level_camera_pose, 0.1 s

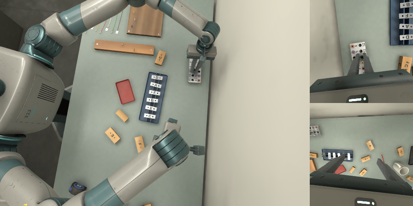R 43 695 -36, 0 100 0, -29 0 -96, 128. L 223 923 332, -2 97 -26, -100 0 8, 15. Base. Camera 1779, 1 99 16, 100 -1 0
R511674241500600500471500404128 L556731333498597474400500508015 B500500500

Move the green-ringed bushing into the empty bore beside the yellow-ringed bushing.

L556732333498597474400500508009
